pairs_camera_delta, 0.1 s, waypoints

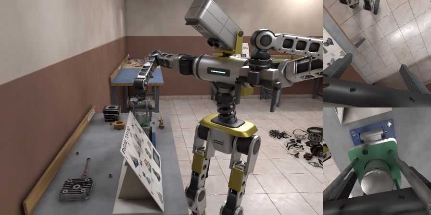R -119 68 1402, 0 95 31, -100 1 -3, 99. L 311 -11 823, 0 95 32, 73 22 -64, 110. Base. Camera 1431, 0 -95 -32

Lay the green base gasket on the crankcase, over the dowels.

R: position x=+0 y=+3 z=+1 rotation rx=+0.5 ry=-0.6 rz=+0.0 grip=-10 | L: position x=+0 y=+0 z=+0 rotation rx=+0.0 ry=-0.1 rz=+0.1 | base forward=+0 left=+0 turn_left=+0.0
